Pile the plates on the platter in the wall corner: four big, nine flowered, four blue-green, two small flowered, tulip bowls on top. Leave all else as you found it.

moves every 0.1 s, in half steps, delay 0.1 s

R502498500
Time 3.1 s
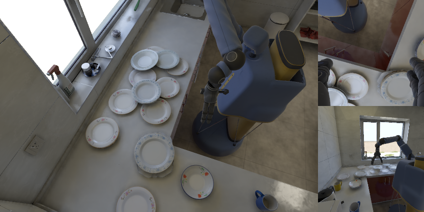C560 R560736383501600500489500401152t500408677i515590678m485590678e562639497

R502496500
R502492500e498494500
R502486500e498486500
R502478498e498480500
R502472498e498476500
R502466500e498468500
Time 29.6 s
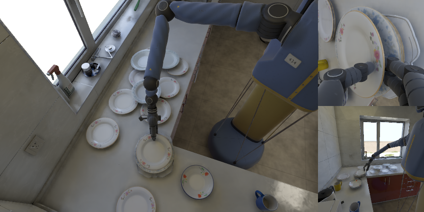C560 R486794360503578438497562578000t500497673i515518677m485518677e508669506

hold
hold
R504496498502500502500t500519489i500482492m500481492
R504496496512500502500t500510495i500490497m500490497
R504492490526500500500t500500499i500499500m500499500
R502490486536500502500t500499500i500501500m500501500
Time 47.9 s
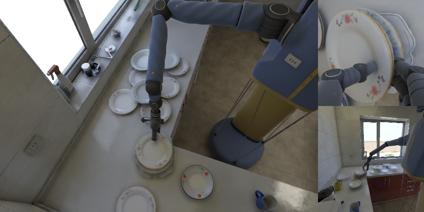C560 R488791358496589456509545589011t500497670i515530680m485531679e503660493

R502496492530500498500t500467505i500513498m500514498
R502496494530500498500t500463505i500518497m500519498
R504500504532500498500t500474503i500517498m500519498
R504506520538500498500t500489502i500514499m500515499
R506492528528500498500t500498501m500511500
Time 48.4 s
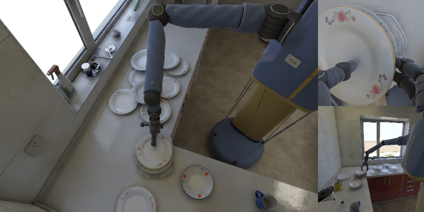C560 R488792358498598480509520598068t500459676i515549677m485550677e499654473

R506460522506500500500i500501500m500501500
R506452522494500502500i500492501m500492501
R504460518492500502500i500488501m500488501
R504476506494500500500i500489501m500487501
hold
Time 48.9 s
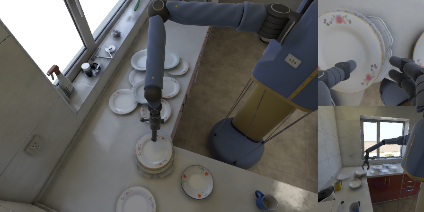C560 R488784364498598482509518598064t500458677i515543678m485545678e499650476

R504498496
hold
hold
hold
R502496502
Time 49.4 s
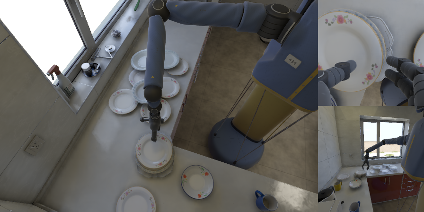C560 R489784364498598482509518598060t500458677i515541678m485541678e499650476

R502496504
hold
hold
R504496500500502500500t500499500i500501500m500501500
R510496500502510500500t500491500i500509500m500509500
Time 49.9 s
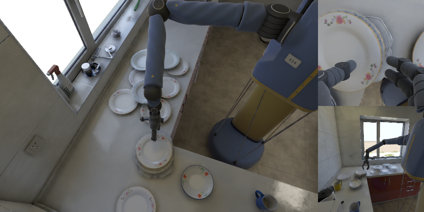C560 R488784364498598482510518598060t500458677i515541678m485541678e499650477

R518496500502520498500t500482500i500517500m500517500
R530496500502536496500t500476500i500524500m500524500
R538494502502550496500t500478500i500523500m500522500
R542494500502556496500
R542494500502558496500
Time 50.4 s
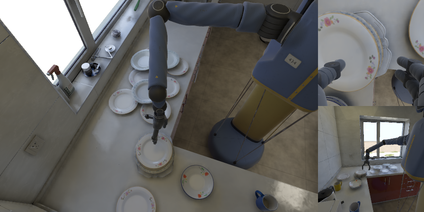C560 R495784364496599485540516590112t500432677i515567679m485566679e499652476

R544494500502558494500
R544494500502558494500
R544494500502556494500e496496480
R544496502502556494500e496494478
R544494500500558496500e496500482
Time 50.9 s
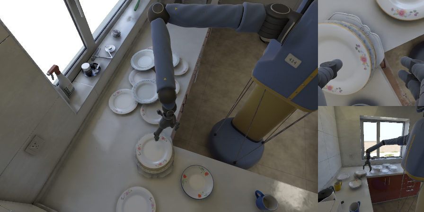C560 R506783365494599489582511557119t500429677i515571678m485570678e499653473

R542494500500558496500
R542492500502558496500
R544496500502558494500
R542496502500558494500
R542496502500558496500e498506486
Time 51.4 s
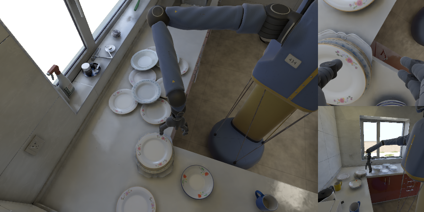C560 R518782365493600493600507500119t500429677i515571678m485570678e498655467

R542494504500558496500e500504482
R542494504500556496500e500508486
R542496506502556496500e498510488
R540494506500558496500e500510490
R540494506500558496500e500506490
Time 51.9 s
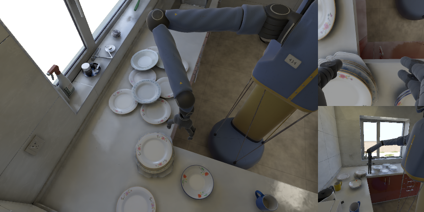C560 R528781366494600497588504453119t500429677i515571678m485570678e498656463

R542496506500558494500
R540494504500558496500
R542496506500558496500e500486482
R540494506500558496500e498474484
R540494506500558496500e500492490
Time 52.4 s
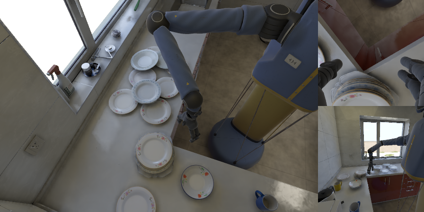C560 R538781368496600499551501414119t500429677i515571678m485570678e498656459

R542496506500556496500
R540496506500554496500
R532494504500542496500
R520496504500528498500
R510496502500514498500
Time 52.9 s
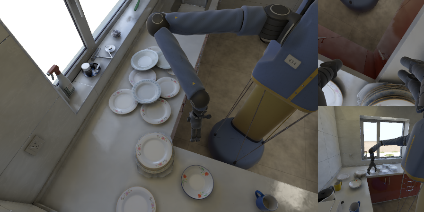C560 R547780369499600500506500400119t500429677i515571678m485570678e498656457

R506498500
hold
hold
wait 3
R502498498
hold
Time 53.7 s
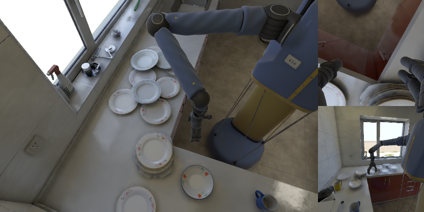C560 R548780369500600500503500400119t500429677i515571678m485570678e498657457

hold
hold
B503500501
B511498504
B521497508
B530495512
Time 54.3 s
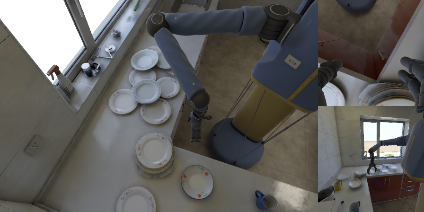C560 R547780368500600500503500400119t500429677i515571678m485570678e496657454

B537494515
B541494516
B540495516
B535495514
B527496511
